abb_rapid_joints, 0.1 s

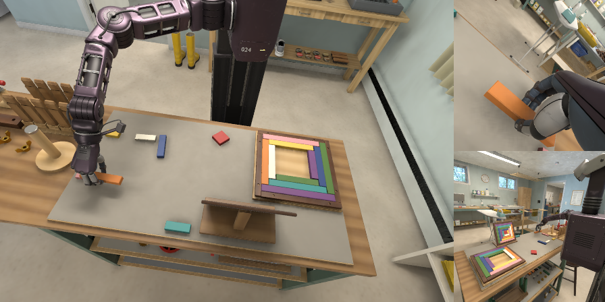R joints 95 70 -119 66 95 -32 11, 539 -511 68, 0 0 -100, 97 -22 0, 19, tips 13 24 104, 20 55 105, 5 55 105, -8 33 49, -18 34 44. Torso joints 648. Base. Camera 890 -224 665, -58 13 -81, 10 99 9
MoveAbsJ [95.1,69.8,-119.1,66.1,94.8,-31.9,11.2], vmax, fine, tool0;
g_MoveTo 18.6;
Set_thumb [13.0,23.8,104.4];
Set_index [19.8,55.2,105.2];
Set_middle [5.4,54.7,105.2];
Set_ring [-7.9,33.4,49.1];
Set_little [-17.9,33.7,44.1];
Set_torso [648.4];
Set_base [0.0,0.0,0.0];

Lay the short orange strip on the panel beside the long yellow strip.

MoveAbsJ [97.2,70.9,-120.5,71.2,88.4,-32.4,18.5], vmax, fine, tool0;
g_MoveTo 3.8;
Set_thumb [13.9,40.9,99.3];
Set_index [18.8,47.6,103.1];
Set_middle [5.3,45.7,101.3];
Set_ring [-7.9,34.2,47.7];
Set_little [-17.6,33.6,44.1];
